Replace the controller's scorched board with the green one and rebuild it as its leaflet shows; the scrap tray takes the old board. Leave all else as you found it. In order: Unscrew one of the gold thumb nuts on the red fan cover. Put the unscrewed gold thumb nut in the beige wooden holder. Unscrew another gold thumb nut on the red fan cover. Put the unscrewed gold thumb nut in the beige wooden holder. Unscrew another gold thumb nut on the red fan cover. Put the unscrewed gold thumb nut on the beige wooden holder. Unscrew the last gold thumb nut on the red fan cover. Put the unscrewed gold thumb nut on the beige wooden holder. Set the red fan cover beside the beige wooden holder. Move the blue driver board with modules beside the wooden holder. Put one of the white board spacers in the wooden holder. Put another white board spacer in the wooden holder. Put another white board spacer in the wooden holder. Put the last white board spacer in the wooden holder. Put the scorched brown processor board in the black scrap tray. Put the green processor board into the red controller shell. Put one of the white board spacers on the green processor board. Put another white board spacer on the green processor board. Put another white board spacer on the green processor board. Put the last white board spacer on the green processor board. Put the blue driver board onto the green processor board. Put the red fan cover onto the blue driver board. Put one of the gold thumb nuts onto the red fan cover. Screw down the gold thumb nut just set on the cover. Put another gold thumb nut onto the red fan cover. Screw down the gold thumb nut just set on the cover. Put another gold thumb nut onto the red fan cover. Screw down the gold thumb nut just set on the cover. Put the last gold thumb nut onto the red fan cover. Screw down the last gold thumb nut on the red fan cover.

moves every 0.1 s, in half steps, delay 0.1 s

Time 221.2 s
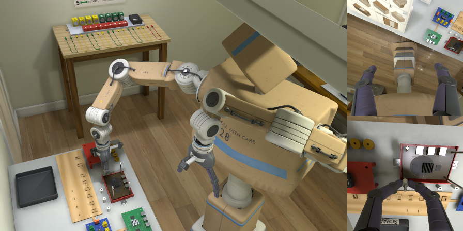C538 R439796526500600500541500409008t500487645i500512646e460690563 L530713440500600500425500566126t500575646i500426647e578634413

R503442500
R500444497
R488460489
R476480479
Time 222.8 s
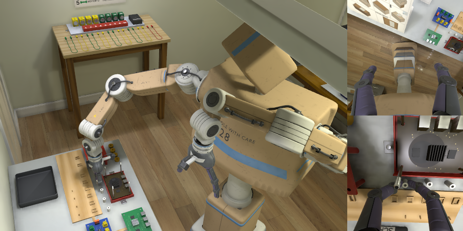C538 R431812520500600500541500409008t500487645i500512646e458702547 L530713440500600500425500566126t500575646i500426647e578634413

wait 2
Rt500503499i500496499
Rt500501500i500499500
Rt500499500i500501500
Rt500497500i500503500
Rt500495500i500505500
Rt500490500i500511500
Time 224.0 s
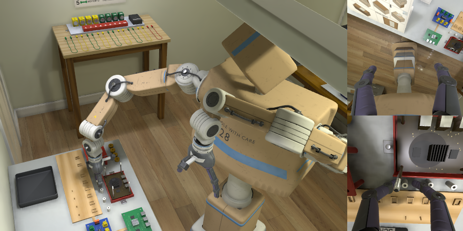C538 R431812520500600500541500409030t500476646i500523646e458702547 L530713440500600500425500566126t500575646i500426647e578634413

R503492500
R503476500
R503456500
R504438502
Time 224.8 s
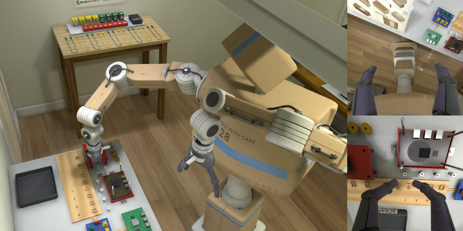C538 R431790520499600500541500409031t500476646i500524646e458690557 L530713440500600500425500566126t500575646i500426647e578634413

R539454495
R562474488
R582486484
R579494484
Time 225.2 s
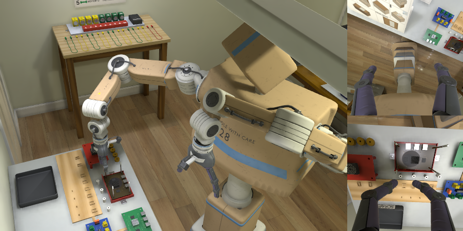C538 R443784518499600500541500409031t500476646i500524646e459687561 L530713440500600500425500566126t500575646i500426647e578634413

R566502487e498500494
R540524494
R519546497 L503498500
R508564501
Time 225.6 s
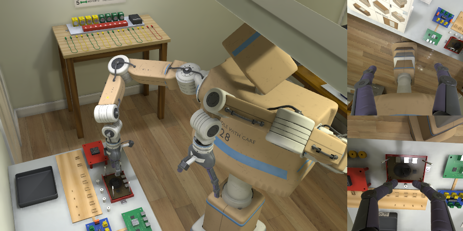C538 R452790516500600500541500409031t500476646i500524646e459689560 L530713440500600500425500566126t500575646i500426647e578634413

R504574502
R503566500
R503548500
R504534502
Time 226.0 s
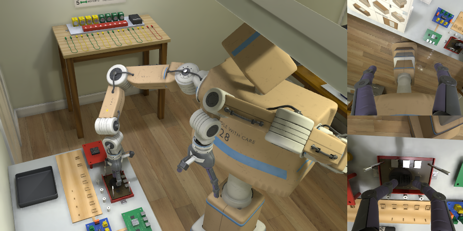C538 R452804516500600500541500409031t500476646i500524646e459697555 L530713440500600500425500566126t500575646i500426647e578634413

R503524500
R503510500
hold
hold
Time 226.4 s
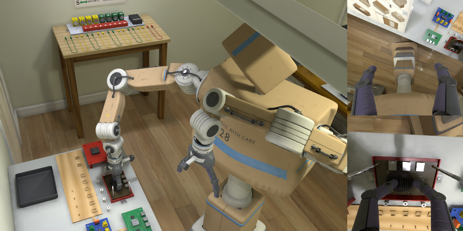C538 R452808516500600500541500409031t500476646i500524646e459699554 L530713440500600500425500566126t500575646i500426647e578634413

Rt500504500i500495500
hold
Rt500504500
Rt500504500i500495500
Rt500499500i500499500
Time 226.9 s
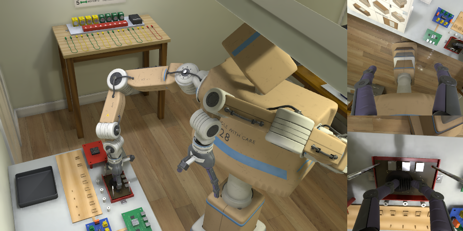C538 R452808516500600500541500409023t500479646i500519647e459699554 L530713440500600500425500566126t500575646i500426647e578634413

Rt500505498i500490497
Rt500512496i500482493
Rt500516494i500476490
R501494502
R503478500t500516494i500476490
R503458500
R503442500
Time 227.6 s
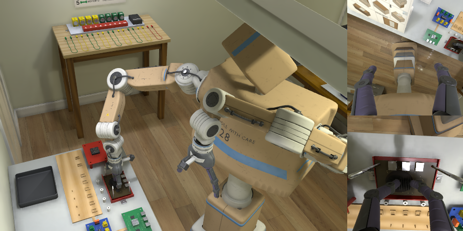C538 R452805516500600500541500409020t500481645i500518646e459696556 L530713440500600500425500566126t500575646i500426647e578634413

R503434500t500515494
R503430500
R503432500
R503436500
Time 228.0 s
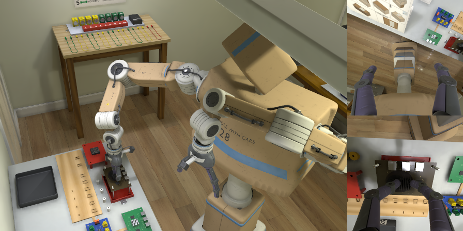C538 R452791516500600500541500409020t500482645i500518646e459690561 L530713440500600500425500566126t500575646i500426647e578634413

R501444502
R503466500
hold
hold
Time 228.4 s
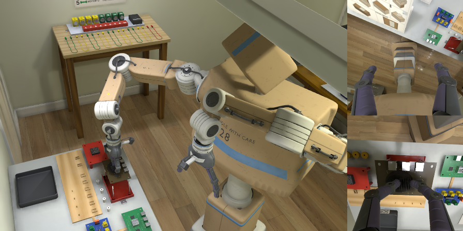C538 R452782516500600500541500409020t500481645i500518646e459687562 L530713440500600500425500566126t500575646i500426647e578634413

hold
R503496500
B498498505
B493493513
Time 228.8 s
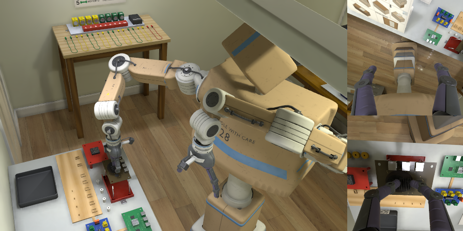C538 R452782516500600500541500409020t500481645i500518646e459687562 L530713440500600500425500566126t500575646i500426647e578634414

B488489522
B484484531
B480479539
B476475547
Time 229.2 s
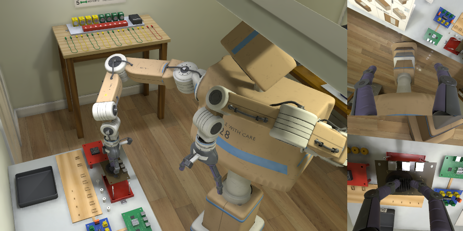C538 R450782514500600500548500412020t500481645i500518646e452687561 L534713445500600500420500560126t500575646i500426647e584634424

B473472553
B470469560
B467465566
B465463568
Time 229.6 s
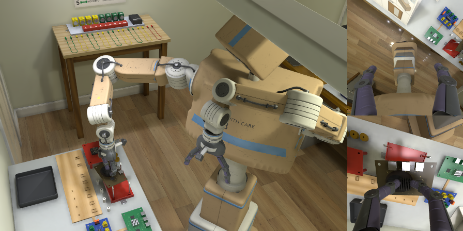C538 R446782509500600500562500422020t500481645i500518646e439687555 L540713455500600500411500546126t500575646i500426647e594634443

B463461573
B464461573
B463460575
B464462572
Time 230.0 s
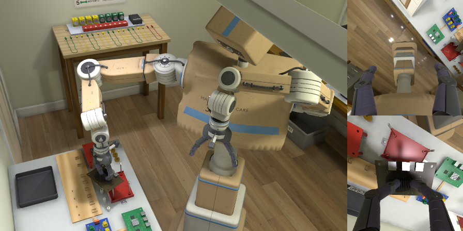C538 R441782502500600500578500437020t500481645i500518646e425687545 L545713470500600500403500525126t500575646i500426647e600634470

B464461572
B467464566
B468466563
B470469559
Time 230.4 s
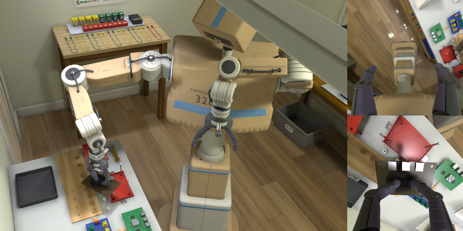C538 R439783494500600500589500455020t500481645i500518646e414687533 L547713485500600500400500504126t500575646i500426647e601634496

B473472553
B478477543
B481481536
B485485529
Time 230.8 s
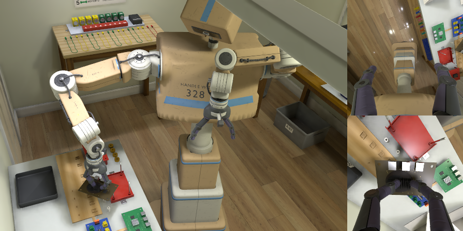C538 R438783489500600500595500469020t500481645i500518646e408687523 L547713495500600500401500489126t500575646i500426647e599634514

B490490519
B495495509
hold
hold
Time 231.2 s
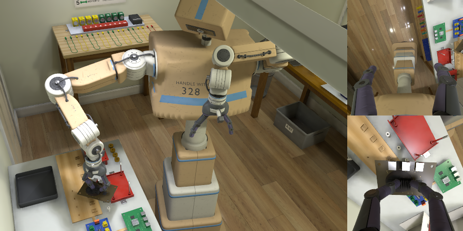C538 R438783487500600500597500474020t500481645i500518646e407687521 L546713499500600500401500484126t500575646i500426647e598634518

hold
hold
R497496505500502500500
R478498511500508500500
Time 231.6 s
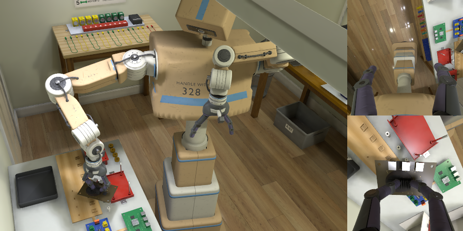C538 R438782487500600500596500474020t500481645i500518646e407687522 L546713499500600500401500484126t500575646i500426647e597634518

R453498520500516500500
R432500528500524500500
R416500534500530500500
R410500537498532501500
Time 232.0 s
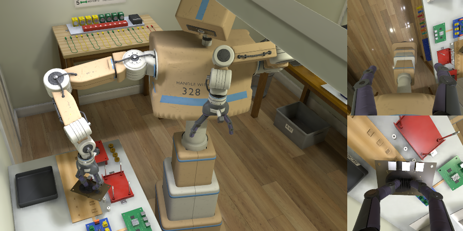C538 R426783491500600500592500460020t500482645i500518646e402683531 L546713499500600500401500484126t500575646i500426647e597634518

R410500537498532501500
R410500537500534500500
R408500535500534500500
R407502537498532501500
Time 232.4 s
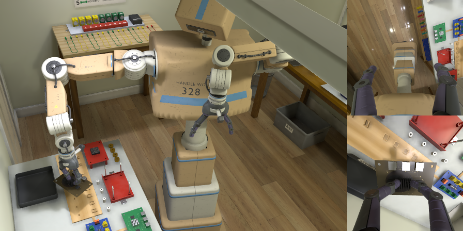C538 R405784499500600500579500438020t500481645i500518646e400678541 L546713499500600500401500484126t500575646i500426647e597634518

R410508537498532501500
R411518535500534500500
R413528534500534500500
R423540530498532501500
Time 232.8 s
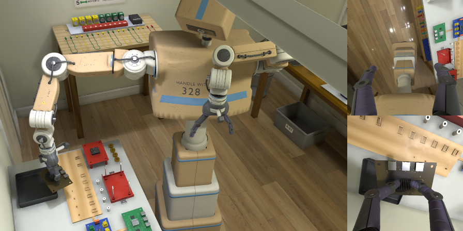C538 R385788506501600500561500420020t500481645i500518646e400679542 L546713499500600500401500484126t500575646i500426647e597634518

R430548530500532503500
R442544525500528503500
R459532517498520501500
R479518513498510501500
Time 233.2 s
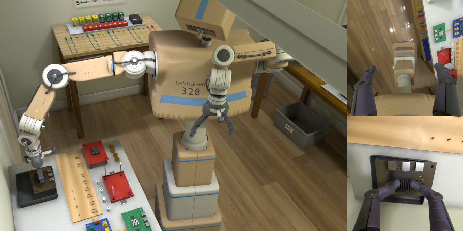C538 R370798511501600500542500409020t500481645i500518646e401687536 L546713499500600500401500484126t500575646i500426647e598634518

hold
hold
hold
hold
